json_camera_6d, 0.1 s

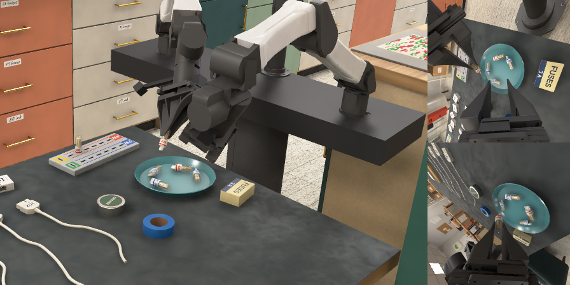R -103 -22 1475, -7 91 -40, 59 36 72, 15. L -24 -5 1410, -44 57 69, 81 58 4, 34. Camera 697, 8 -91 -41
{"right": {"position": [-0.103, -0.022, 1.475], "rotation": [-0.802, 0.192, 0.566, 0.594, 0.361, 0.719], "gripper": 0.015}, "left": {"position": [-0.024, -0.005, 1.410], "rotation": [0.381, -0.581, 0.719, 0.814, 0.580, 0.037], "gripper": 0.034}}

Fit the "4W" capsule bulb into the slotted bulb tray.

{"right": {"position": [-0.153, -0.038, 1.482], "rotation": [-0.577, 0.165, 0.800, 0.804, 0.285, 0.521], "gripper": 0.011}, "left": {"position": [-0.032, 0.004, 1.443], "rotation": [0.617, -0.406, 0.674, 0.724, 0.629, -0.284], "gripper": 0.034}}
